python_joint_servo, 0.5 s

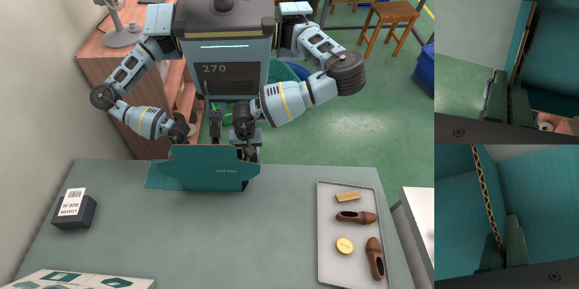R joints 82 42 -101 116 42 -72 84, 420 -169 358, 33 1 -95, 3 -100 0, 3. L joints 118 23 -115 111 93 -72 87, 399 92 489, 0 7 -100, 3 -100 -7, 2. Torso joints 480. Base. Camera 955 105 1280, -60 -13 -79, -10 99 -9
right.servo_j([1.436, 0.741, -1.759, 2.031, 0.728, -1.251, 1.462])
right.gripper.move(0.003)
left.servo_j([2.059, 0.399, -2.007, 1.941, 1.618, -1.249, 1.526])
left.gripper.move(0.002)
torso.move(0.480)
base.move(0.000, 0.000, 0.000)

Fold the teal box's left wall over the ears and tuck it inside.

right.servo_j([1.426, 0.742, -1.765, 2.023, 0.714, -1.236, 1.464])
right.gripper.move(0.000)
left.servo_j([1.997, 0.695, -2.008, 2.064, 1.523, -1.049, 1.392])
left.gripper.move(0.040)
torso.move(0.479)
